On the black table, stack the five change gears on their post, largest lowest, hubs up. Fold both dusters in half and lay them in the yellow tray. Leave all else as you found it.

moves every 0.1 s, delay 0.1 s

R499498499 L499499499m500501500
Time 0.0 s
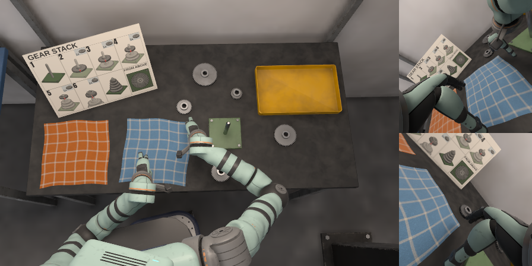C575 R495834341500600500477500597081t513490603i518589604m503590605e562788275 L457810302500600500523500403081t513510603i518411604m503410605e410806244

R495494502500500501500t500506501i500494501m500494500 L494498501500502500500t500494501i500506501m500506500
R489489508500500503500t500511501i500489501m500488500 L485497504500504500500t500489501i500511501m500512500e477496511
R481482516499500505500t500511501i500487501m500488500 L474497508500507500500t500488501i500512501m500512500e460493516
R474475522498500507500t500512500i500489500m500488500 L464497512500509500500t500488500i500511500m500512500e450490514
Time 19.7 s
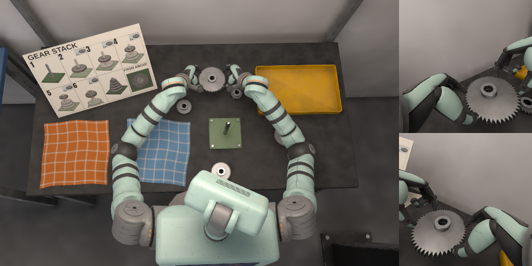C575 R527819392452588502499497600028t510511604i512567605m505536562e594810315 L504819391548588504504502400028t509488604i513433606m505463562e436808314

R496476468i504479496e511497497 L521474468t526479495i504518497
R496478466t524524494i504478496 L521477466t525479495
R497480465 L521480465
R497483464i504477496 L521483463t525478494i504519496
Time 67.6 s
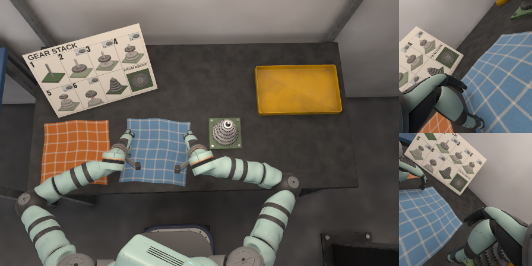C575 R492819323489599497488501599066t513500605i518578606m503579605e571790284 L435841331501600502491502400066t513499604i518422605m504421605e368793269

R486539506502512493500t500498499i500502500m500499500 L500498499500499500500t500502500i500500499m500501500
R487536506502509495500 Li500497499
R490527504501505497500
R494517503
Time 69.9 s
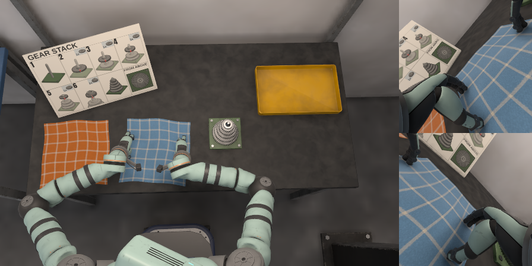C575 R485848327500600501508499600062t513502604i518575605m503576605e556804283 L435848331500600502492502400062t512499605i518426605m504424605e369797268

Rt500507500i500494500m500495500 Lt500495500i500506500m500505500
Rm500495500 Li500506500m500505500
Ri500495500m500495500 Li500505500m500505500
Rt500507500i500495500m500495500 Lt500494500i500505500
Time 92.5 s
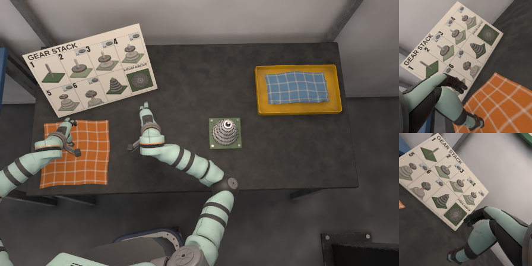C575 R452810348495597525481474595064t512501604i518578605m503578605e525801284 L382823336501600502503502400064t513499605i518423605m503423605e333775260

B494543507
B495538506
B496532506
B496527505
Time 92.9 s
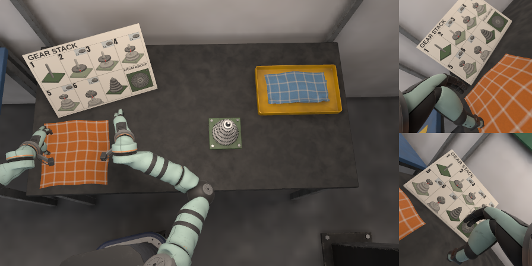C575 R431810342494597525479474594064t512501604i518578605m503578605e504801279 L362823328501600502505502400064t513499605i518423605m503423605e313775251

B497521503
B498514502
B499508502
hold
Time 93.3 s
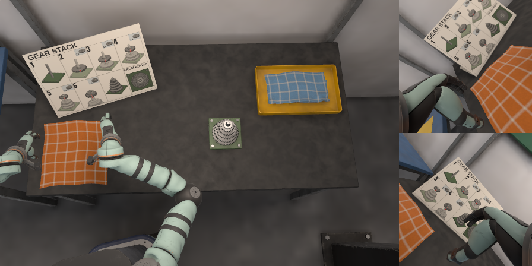C575 R422810339494597525478474594064t512501604i518578605m503578605e494801277 L353823325501600502506502400064t513499605i518423605m503423605e304775246

hold
hold
hold
hold
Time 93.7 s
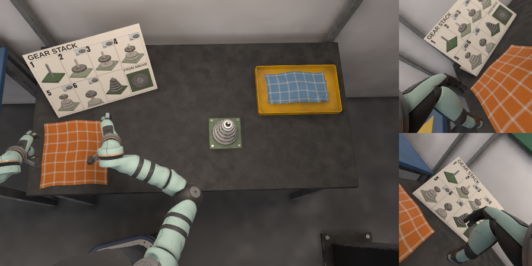C575 R422811339493597525478474594064t512501604i518578605m503578605e493801277 L353823325501600502506502400064t513499605i518423605m503423605e303775246

R494506495498502499500 L498509498
R489516493495504499500 L497521498
R483526490492506499500 L499532499
R478533487490507499500 L502536500
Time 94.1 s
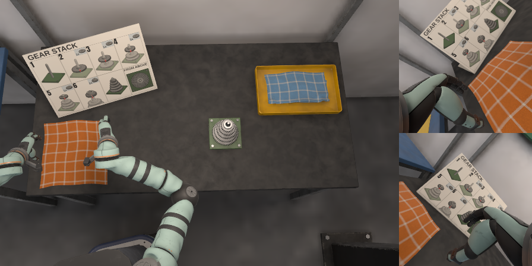C575 R419816337495598520481479596064t512501604i518578605m503578605e490803277 L352829325501600502506502400064t513499605i518423605m503423605e303778245

R477536486490508498500 L504530500
R478535487491507498500 L505519500
R481532488493505499500 L503508500
R484529488495504499500
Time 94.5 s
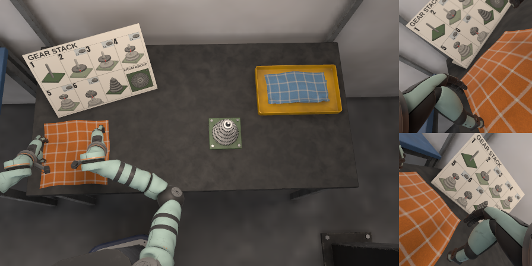C575 R409832331499600506492494599064t512501604i518578605m503578605e478810276 L354841325501600502506502400064t513499605i518423605m503423605e306785245

R488522491497502500500 L501498499
R493515494
R497506497500500500500e498499501
hold
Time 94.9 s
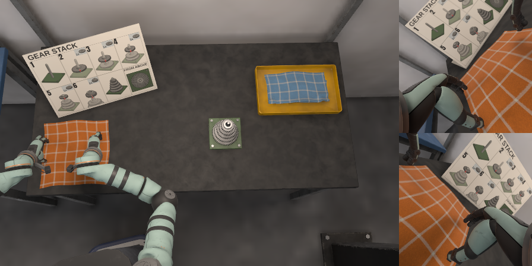C575 R404841328500600502494498600064t512501604i518578605m503578605e473814273 L354841325501600502506502400064t513499605i518423605m503423605e306786245

hold
R501499499
hold
L500499499
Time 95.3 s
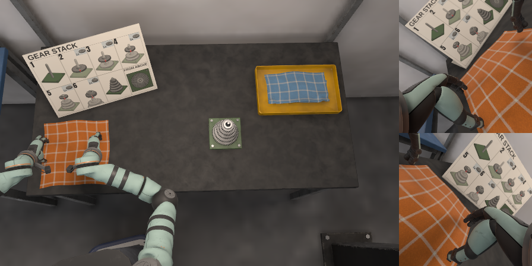C575 R404841328500600502494498600064t512501604i518578605m503578605e473813274 L354841325501600502506502400064t513499605i518423605m503423605e306786245

R501502499 L501503499500500501500
R501507500 L501508499
R502512500 L501511499
R502513499499500500500 L501512499
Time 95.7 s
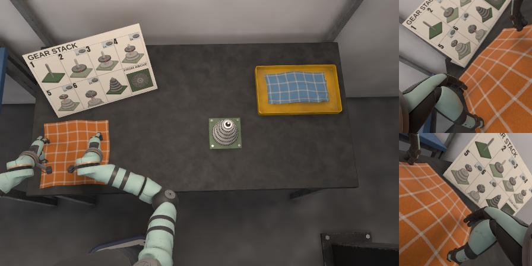C575 R405844328500600502494498600064t512501604i518578605m503578605e473813273 L354844325500600502506502400064t513499605i518423605m503423605e307787245

R501510499 L501509499
R500505499 L500505498
L500502498
Lt500501500
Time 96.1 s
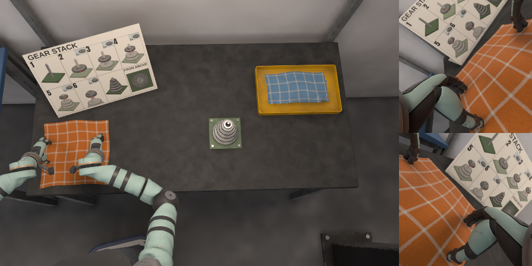C575 R405848328500600502494498600064t512501604i518578605m503578605e474814272 L354848325500600502506502400063t513498605i518423605m503422605e308789245

hold
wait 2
Rt500506500i500495500m500495500 L500501499t500497500i500505500m500505500
hold
Ri500495500 Lt500496500i500505500m500505500
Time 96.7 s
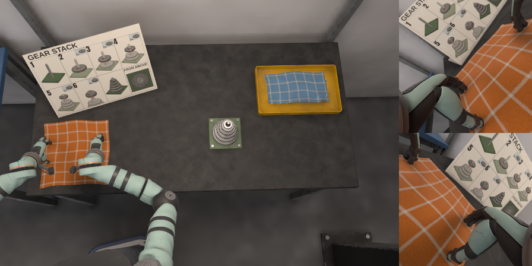C575 R405848328500600501494499600064t512501604i518577605m503578605e474814272 L354848325500600501506501400063t513498605i518424605m503423605e308789245

Rt500506500i500495500m500495500 Li500505500m500505500
Rt500506500i500495500m500495500 Lt500495500i500505500m500505500
Rt500507500i500495500m500495500 Li500505500m500505500
Ri500495500m500495500 Li500505500m500505500
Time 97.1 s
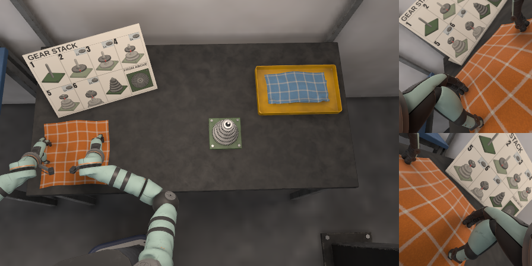C575 R405848328500600501494499600056t512504604i518570605m503574605e474814272 L354848325500600502506502400057t513498604i518431605m504426605e308789245

Rt500507500i500495500m500495500 Lt500494500i500505500
Ri500495500m500495500 Li500505500m500505500
Rt501506500i500495500m500495500 Lt500499500i500505500m500505500
Rt501506501i500494500m500495500 Li500505500m500505500
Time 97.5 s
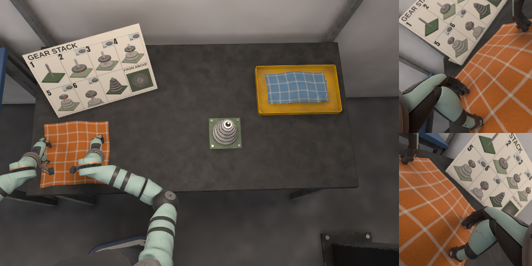C575 R405848328500600501494499600049t512506604i518566606m503570605e474814272 L354848325500600502506502400052t513497604i518437605m504428605e308790245

Rt501506501m500495500 Li500505500m500505500
Ri500494500m500495500 Li500505500m500505500
Rt500505500i500494500m500495500 Li500505500m500505500
Rt500504500i500493500m500495500 Li500505500m500505500
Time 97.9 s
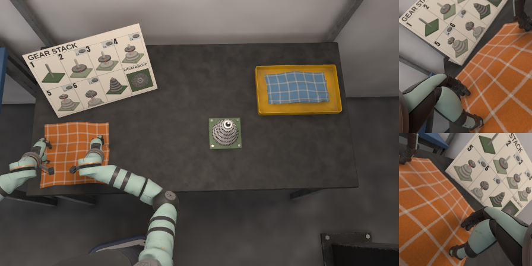C575 R405848328500600501494499600043t512508605i518561606m503565605e474814272 L354848325500600502506502400049t513497604i518442605m504430605e308790245

Ri500493500m500495500 Li500505500m500505500
Rt500505500i500494499m500495500 Li500506500m500505500
Rt500505500i500497499m500495500 Li500507499m500505499
Rt500506500m500495500 Li500503499m500506499
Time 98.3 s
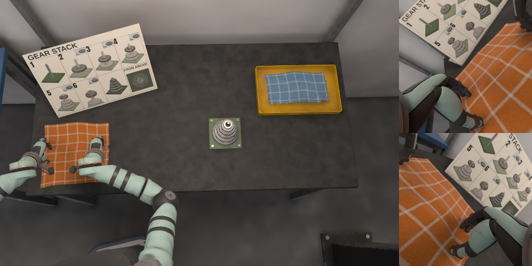C575 R405848329500600502494498600037t512510605i518558606m504559605e474814272 L354848326500600502506502400046t513497604i518445606m504433606e308790245

Rm500495500 Lm500505500
Rt501507500m500494500 Lm500504500
Rm500496500 Lm500504500
Rt501508499m500499499 Li500503499m500505500
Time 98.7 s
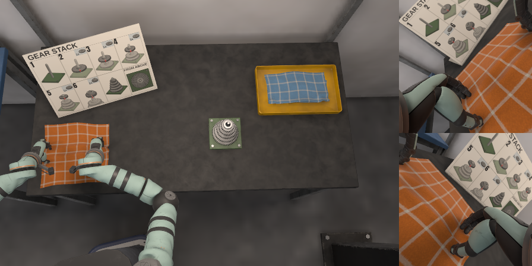C575 R405848328500600501494499600032t512512605i518556605m504556606e474814272 L354848326500600502506502400042t513497604i518445606m504439605e308790245

Rt500505499i500499500m500498499 Lm500505500
Rt501511498i499495498m500496498 Li500502499m500505500
Rt501516497i499491497m500494498 Lm500505500
Rt502520496i499490497m500494498 Lm500505500
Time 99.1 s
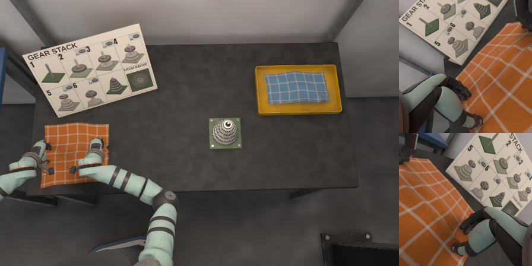C575 R405848328500600501494499600027t512514605i518554605m503553605e474814272 L354848325500600502506502400038t513496604i518447605m504444605e308790245

Lt500495500m500501499
Rt501511497i500495499m500496499 Lt500488500i499504499m500503499
Rt500506498i500496499m500496499 L500501498500500500500t501482499i499508498m500505498
Rt500506499m500496500 Lt501480498i499509497
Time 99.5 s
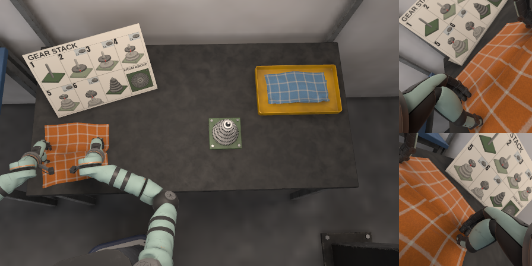C575 R405848328500600501494499600003t514531602i517545602m503548603e474815272 L354848325500600502506502400037t512496604i518448605m504445605e308789245

Ri500496500m500496500 Lt501480498i500508498m500505499
Rt500507498i500495499m500496499 Lt501483497i500507498m500506499
Rt500508498i500494499m500495499 Lt501487498i500506499m500506499
Rt500509497i500494498 Lt500504501i501493503m500498502
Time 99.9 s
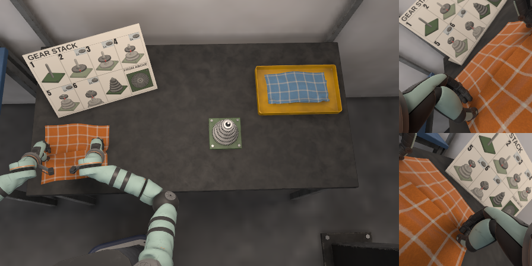C575 R405848328500600501494499600001t514531602i517544603m503545604e474815272 L354848325500600502506502400012t513479603i517458602m504452604e308790245

Ri500494498m501495498 Li501495504m500501502
Rt500511497i499493498m501494498 Li501497503m500502502
Li500502501m500503501
R500499499 L500499499i500504500m500504500
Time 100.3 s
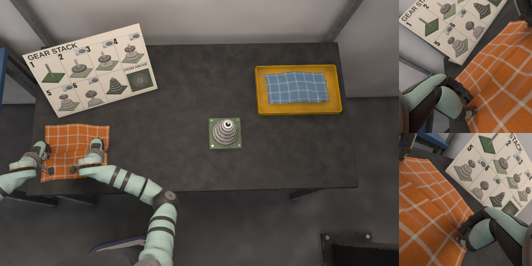C575 R405848328500600501494499600001t514530603i517543603m504544605e474814272 L354848326500600502506502400012t513479604i518456605m504454605e308790245

Rt501513495i500492497m500494497 Li500505499m500501500
Rm500494497 Li500505499
Lt500491499m500502499
Lt501485498i499505498m500504498
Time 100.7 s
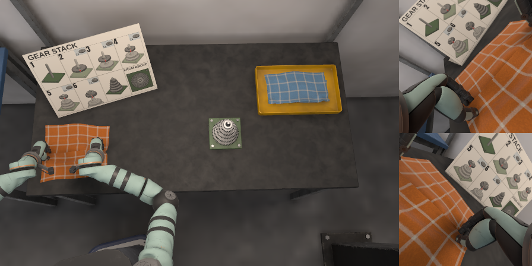C575 R405848328500600501494499600000t514530603i517542604m503543605e474814272 L354848326500600502506502400012t513482604i518460605m504456605e308789245

Lt501480495i498508496m500507497
Rm501494498 Lt501484496m500507498
R500501499 L501500499t501485496i498507497
R500502499501500500500 L501501498m501503499
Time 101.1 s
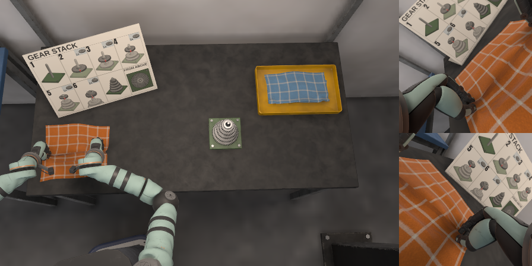C575 R405848328500600501494499600000t514530603i517542604m504543605e474814272 L354848325500600502506502400000t513474604i519465603m503461603e308790245

Rm500494497 L501502498t501484495i497507496m501504499
L501501499t501484495
R500500500 L502499500
R499496500t501514495 L502496500i498510495m500504498
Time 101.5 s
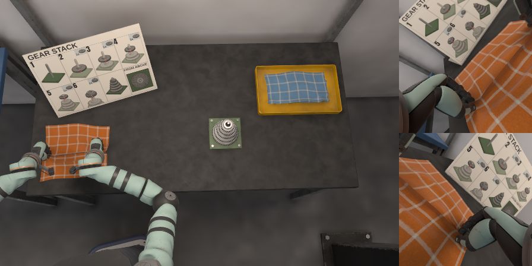C575 R405848328500600503494497600000t514529603i517542604m504542605e474815272 L354848325500600502506502400000t513472604i518462604m504463604e308790245

R498490499 L502489500
R498484498i499492497 L503483499
R498479498 L502479498
R499478498 L501477498
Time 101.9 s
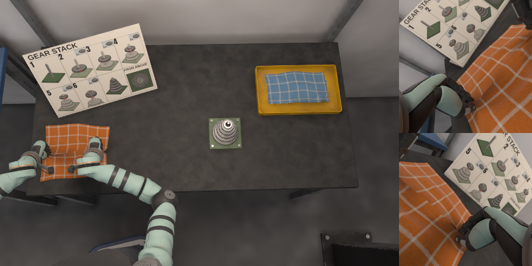C575 R404844328500600502494498600000t514529603i517542604m504541605e473814273 L355844326500600502506502400000t513472604i518462604m504462604e308788245

R500481499t501515495i500491496 L500481499
R500486499 L501487499
R501492500 L500492500
Rm500494497
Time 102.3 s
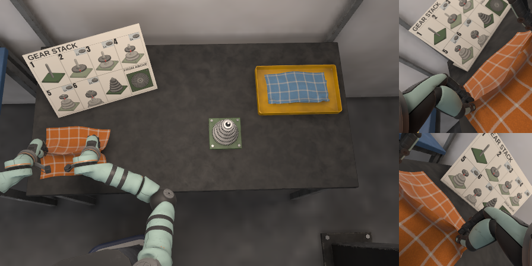C575 R404837328500600502494498600000t514529604i517542604m504541605e472813274 L355837325500600502506502400000t513472604i518462604m504462604e306784246

hold
hold
hold
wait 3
R500490499 L501490498
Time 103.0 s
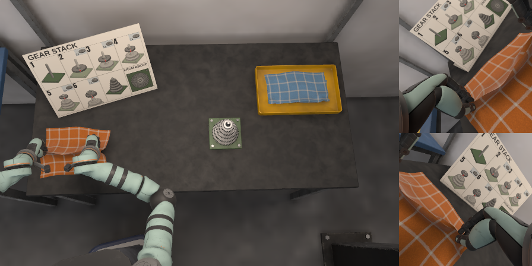C575 R404836328500600502494498600000t514529604i517542605m503541605e472813274 L355836325500600502506502400000t513472604i518462604m504462604e306784246

R500481499 L501481498
R500471498e496490508 L500472499
R500464498 L500464499
R501460499 L501460499
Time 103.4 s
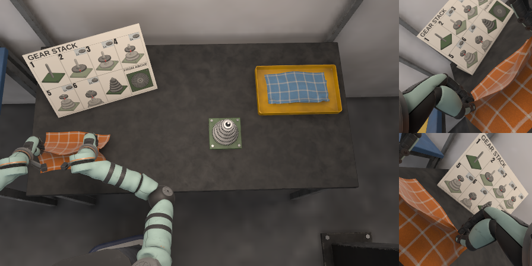C575 R404827328500600502494498600000t514529604i517542605m503541605e471810276 L355827325500600502506502400000t513472604i518462604m504462604e305781246

R501459499 L501458499
R500457499 L500457499
R500456499e488481512 L500456500
R500456499 L500456499
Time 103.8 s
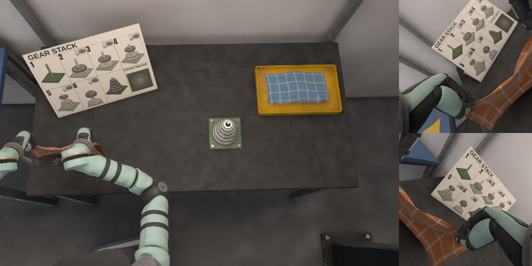C575 R404809328500600502494498600000t514529604i517542605m503541605e466805280 L355809325500600502506502400000t513472604i518462604m504462604e304771247

R501456499 L500456499500499500500
R500455499e499464517 L501455499
R500456499e512450521 L501456499
R502464498e513454516 L501464499
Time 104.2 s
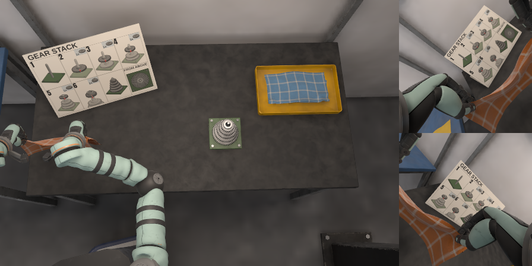C575 R403791329500600503494497600000t514529604i517542605m503541605e462793286 L355790326500600502507502400000t513472604i518462604m504462604e304761248

R502474498e509467509 L501474499
R501486498e504483504 L500486499
R500494499
hold
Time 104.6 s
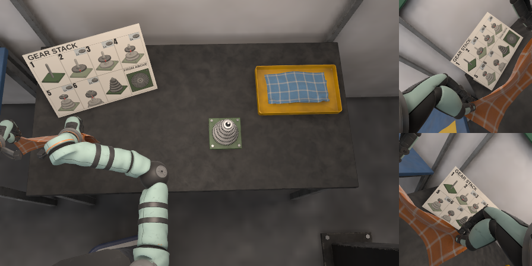C575 R404782328500600502494498600000t514529604i517542605m503541605e467778291 L355782325500600502507502400000t513472604i518462604m504462604e306754249

hold
hold
hold
R501498497
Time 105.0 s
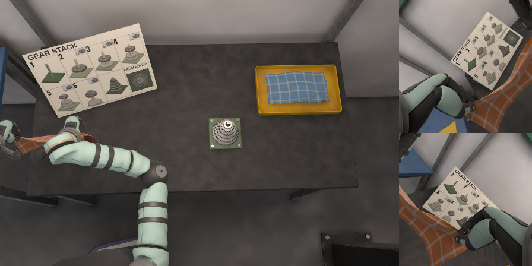C575 R404782329500600502494498600000t514529604i517542605m503541605e467778291 L355782326500600502507502400000t513472604i518462604m504462604e306754249

R502499497 L501498499
hold
hold
hold
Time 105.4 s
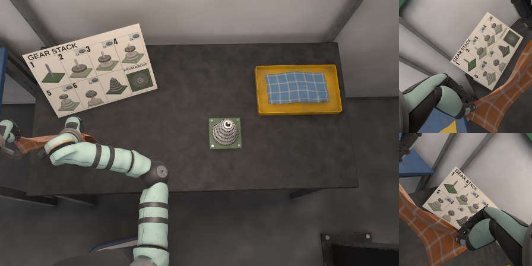C575 R404782328500600502494498600000t514529604i517542605m503541605e468778291 L355782326500600502507502400000t513472604i518462604m504462604e306754249

hold
hold
B501496499
B501490498
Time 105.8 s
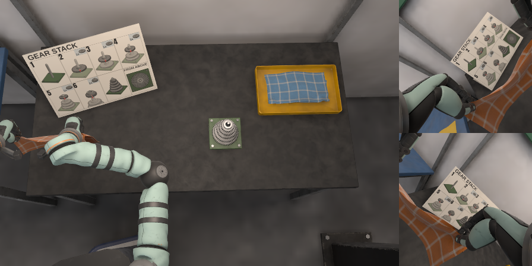C575 R404782328500600502494498600000t514529604i517542605m503541605e468778291 L355782326500600502507502400000t513472604i518462604m504462604e306754249

B502483497
B503477496
B504472495
B504466494
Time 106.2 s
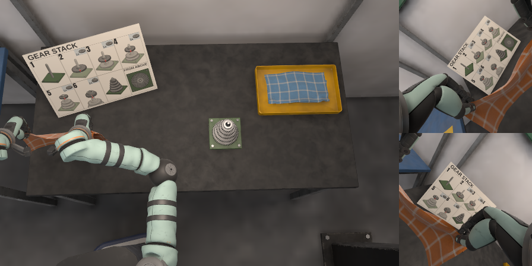C575 R413782331500600502495498600000t514529604i517542605m503541605e475778293 L364782329500600502506502400000t513472604i518462604m504462604e313754252

B505460494
L502498498 B505455493
B506451491
B507446490
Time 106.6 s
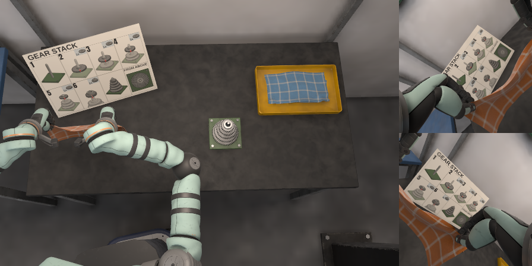C575 R433782338500600502497498600000t514529604i517542605m503541605e493778298 L384782336500600502503502400000t513472604i518462604m504462604e330754260

B507442490
B507438490
B508436489
R501497498 B508433488
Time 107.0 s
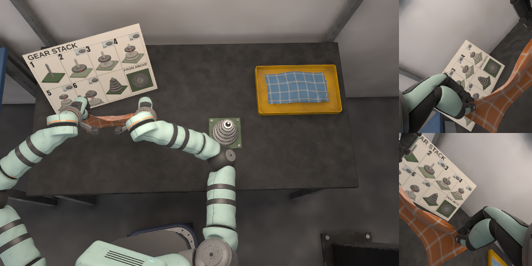C575 R463782346500600502500498600000t514529604i517542605m503541605e520778304 L414782346500600502500502400000t512472604i518462604m504462604e356754271

B508431488
B508429488
B508428487
B508428487
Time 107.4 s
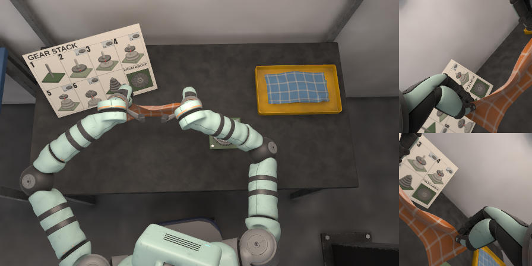C575 R498782355500600502504498600000t514529604i517542605m503540605e553778310 L449782356500600502497502400000t512472604i518462604m504462604e388754284

B509428488
B509429488
B508430488
B508432488
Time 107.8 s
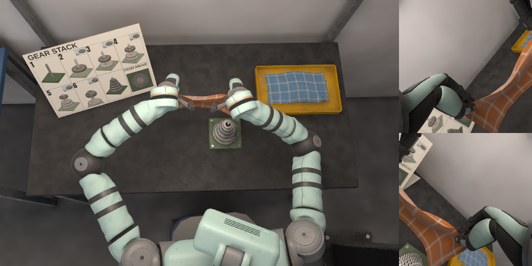C575 R534782362500600502508498600000t514529604i517542604m503540605e588778316 L486782366500600502493502400000t512472604i518462604m504462604e422754295

B508434488
B508437489
B507440490
B507443490
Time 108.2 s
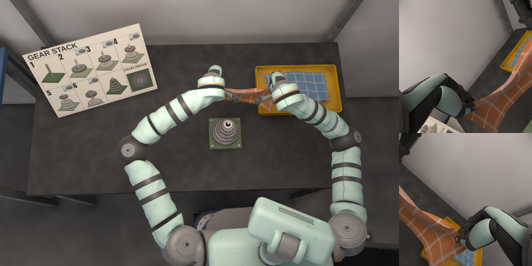C575 R568782368500600502511498599000t514529604i517542604m503540605e620778319 L519782373500600502489502401000t512472604i518462604m504462604e453754305

B506448491
B506452492
B505457493
B505463494
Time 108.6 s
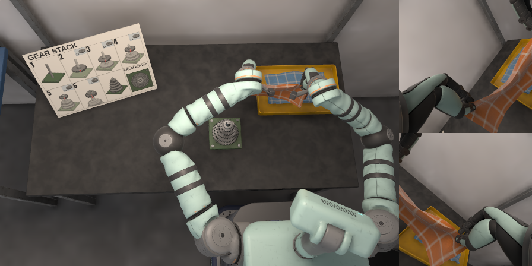C575 R594782371500600502514498599000t514529604i517542604m503540605e646778322 L546782378500600502487502401000t512472604i518462604m504462604e479754312

B504469494
B503474495
B502480497
B502486498
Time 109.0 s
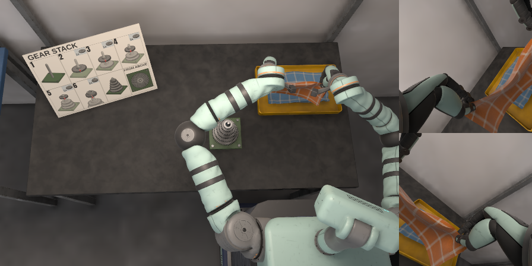C575 R609782373500600502516498599000t514529604i517542604m503540605e661778323 L561782380500600502485502401000t512472604i518462604m504462604e494754316

B501493499
hold
hold
hold
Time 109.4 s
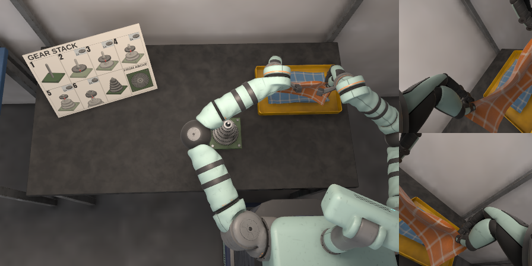C575 R612782373500600502516498599000t514529604i517542604m503540605e666778323 L564782381500600502485502401000t512472604i518462604m504462604e498754317

hold
hold
hold
hold
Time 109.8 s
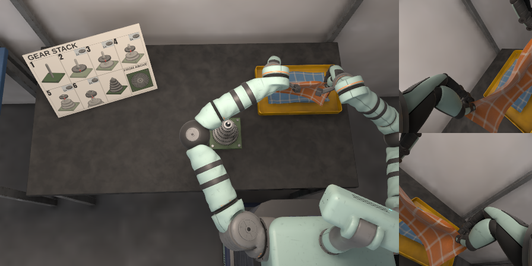C575 R612782373500600502516498599000t514529604i517542604m503540605e666778323 L564782381500600502485502401000t512472604i518462604m504462604e498754317

hold
hold
hold
hold
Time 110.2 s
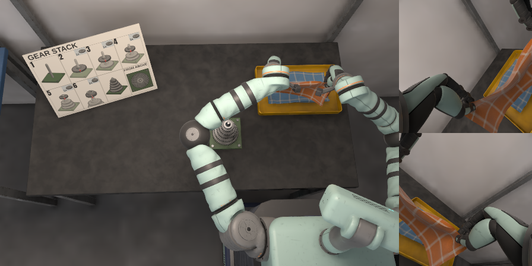C575 R612782373500600502516498599000t514529604i517542604m503540605e666778323 L564782381500600502485502401000t512472604i518462604m504462604e498754317

hold
hold
R504504505503499500500e500510498 L503504504503499500500
R508511514506498500500e501520495 L507510511506499500500
R512518523509497499500e504526492 L512517518509498499500
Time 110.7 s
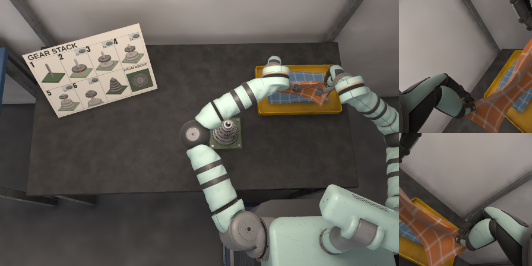C575 R612783374500600504515496599000t514529604i517542604m503540605e666779322 L564782382500600504485504401000t512472604i518462604m504462604e499755317

R515523530512496499500e510525489 L515522523512496499500
R517526533513495499500 L516525525513495499500
R518525533514495499500 L516525525514495499500
R517525532514496499500 L516525524514496499500
